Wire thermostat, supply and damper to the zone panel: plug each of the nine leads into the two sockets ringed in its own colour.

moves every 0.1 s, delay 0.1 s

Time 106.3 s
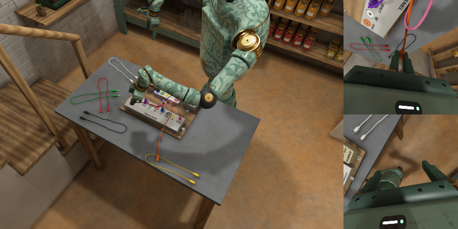C555 R469754580480598494467500594110e504695652 L452758445458591500498499400011e543724425

L490524471500490500500
L490528469500488501500
L491530469499488501500
L493532471499487500500
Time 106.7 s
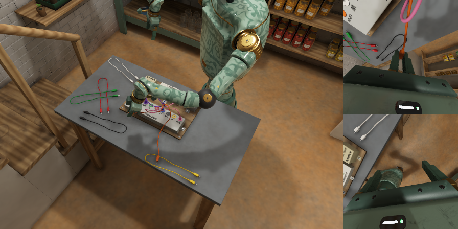C555 R469754580480598494467500594110e504695652 L448771431458591493516500401011e542727428

L496533473500487499500
L497535477500486498500
L498538480500485498500
L499540485500488498500
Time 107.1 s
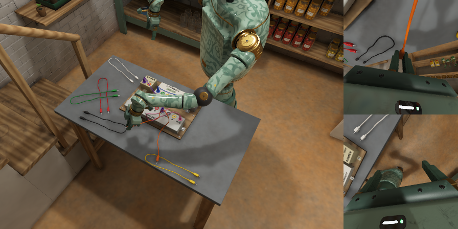C555 R469754580480598494467499594110e504695652 L446786421464592486535500406011e538728434

L500539490500493499500
L500527495500497500500
L501514497500499500513
L501505499
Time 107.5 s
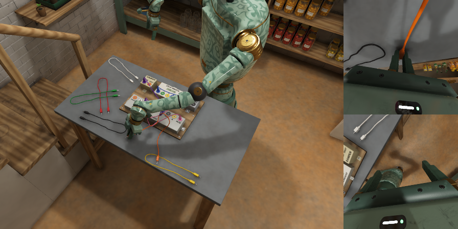C555 R469754580480598494467500594110e504695652 L446798418466593484541499409022e534729441

hold
L500500500
hold
hold
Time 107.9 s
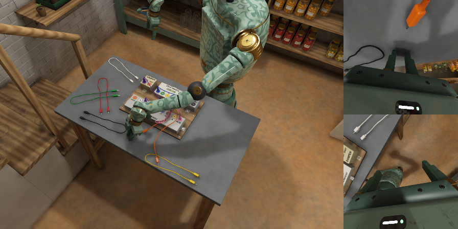C555 R469754580480598494467500594110e504695652 L446799418466593484542499409024e533729441

hold
L500486500
L501470501
L502451501
L505439502500501501500
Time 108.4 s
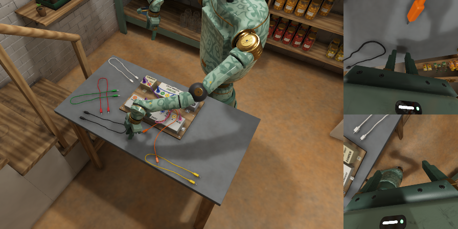C555 R469754580480598494467500594110e504695652 L446793418466593484541499409024e535728438

L511434505499502502500
L521439509499504504500e524491467
L536452514499506505500
L549470518498507506500
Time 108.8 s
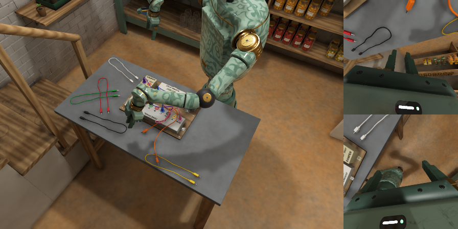C555 R469754580480598493467500594110e504695652 L453764421461590483538499407024e548725422

L552499520498508506500
L545525518499508506500
L528548512500506504500
L511558505500504502500
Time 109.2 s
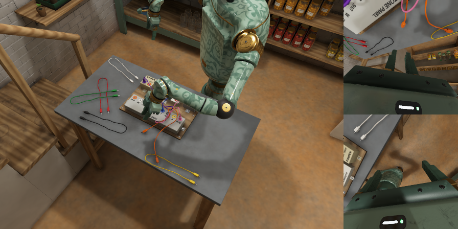C555 R470754580480598493467500594110e504695652 L471764428452586485529499404024e565729414

L501551502500502501500
L499534500
L500517500
hold
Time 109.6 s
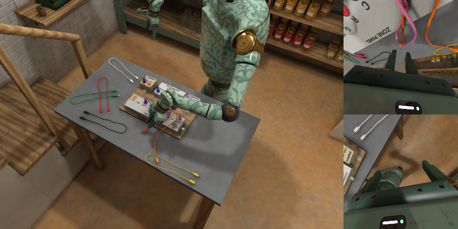C555 R469754580480598494467500594110e504695652 L473785429449585486526500403024e570737417

hold
hold
hold
L493502498500500500497
L487506496
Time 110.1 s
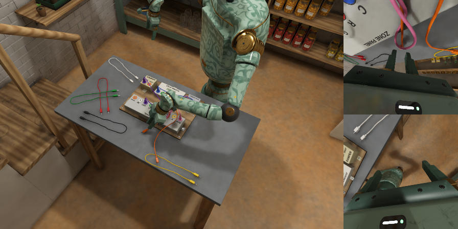C555 R469754580480598494467500594110e504695652 L473786429449585486526500403024e570737417

L487513496
L490518497500501500500
L494518498
L497514499
